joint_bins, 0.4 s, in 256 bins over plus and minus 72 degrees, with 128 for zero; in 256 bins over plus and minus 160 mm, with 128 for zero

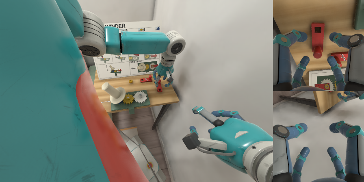R joints -4 2 -45 119 0 -74 43, 316 11 954, 46 46 -76, 88 -12 46, 56, tips 0 -35 123, 34 0 123, 0 34 123, -34 0 123. L joints 24 22 -31 75 31 -85 38, 435 257 820, 0 0 -100, -99 -17 0, 56, tips 0 34 123, 35 0 123, 0 -35 123, -34 0 123. Torso joints 617. Base. Head 54 54. Camera 119 59 1206, 35 47 -81, 81 -59 0

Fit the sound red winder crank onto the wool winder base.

128 128 128 128 128 128 128 114 128 128 128 128 128 128 128 128 128 128 128 128 129 128 126 126 129 130 128 113 128 128 128 128 128 128 128 128 128 128 128 128 128 128 128 128 128 128
